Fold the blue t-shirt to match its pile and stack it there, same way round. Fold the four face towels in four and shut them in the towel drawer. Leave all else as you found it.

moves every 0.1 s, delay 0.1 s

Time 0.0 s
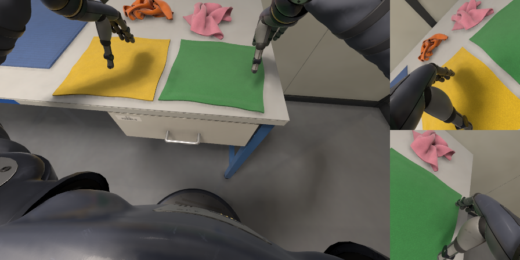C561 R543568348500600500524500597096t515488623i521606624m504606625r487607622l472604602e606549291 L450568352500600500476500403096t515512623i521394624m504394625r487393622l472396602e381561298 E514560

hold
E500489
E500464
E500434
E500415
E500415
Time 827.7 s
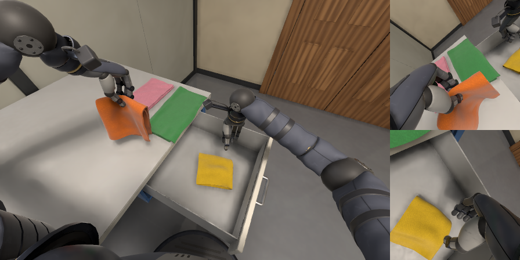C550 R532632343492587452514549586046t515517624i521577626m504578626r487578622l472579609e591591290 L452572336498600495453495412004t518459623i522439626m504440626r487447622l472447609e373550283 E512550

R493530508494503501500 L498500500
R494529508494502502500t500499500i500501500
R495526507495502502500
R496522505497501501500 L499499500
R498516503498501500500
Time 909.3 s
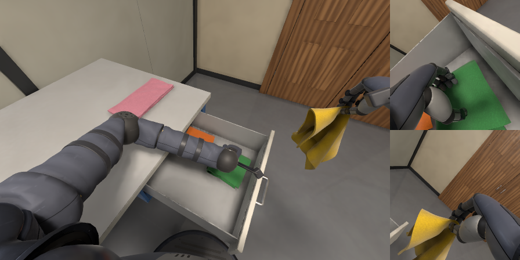C550 R598570325508594533521466592000t516545622i521560626m504560625r487553621l472555609e640549225 L541655332502600503453503412053t515487624i521419625m504419625r487418622l472416609e451586323 E512550

hold
hold
L500502500
L500504500
L500505500
L500505500
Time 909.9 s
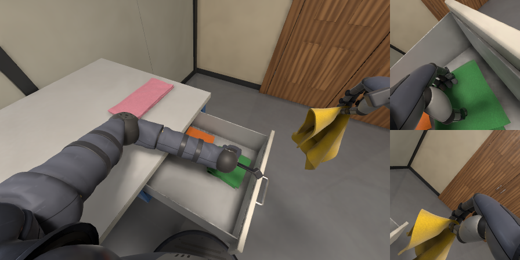C550 R598570325508594533521466592000t516545622i521560626m504560625r487553621l472555609e640549225 L542656332502600503453503412053t515487624i521419625m504419625r487418622l472416609e451586323 E512550

L499506500
L499505500
L500505500
L500505500
L500504500
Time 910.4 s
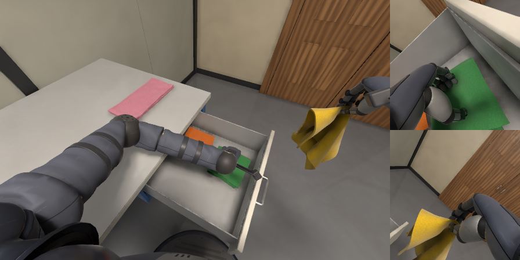C550 R598570325508594533521466592000t516545622i521560626m504560625r487553621l472555609e640549225 L542658332502600503453504412053t515487624i521419625m504419625r487418622l472416609e452588322 E512550

hold
L501503503e504498501
L503503507
L505502509t501500500m500499500
L505502509i500499501m501498500
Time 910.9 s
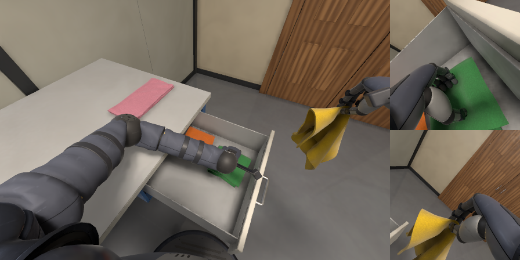C550 R599570325508594533521466592000t516545622i521560626m504560625r487553621l472555609e640549226 L542659334502600503453503412053t515488624i521420625m504420625r487418622l472416609e453587322 E512550

L504502510
L504502510
L504502510i500498500
L505502509m500498501
L505502509
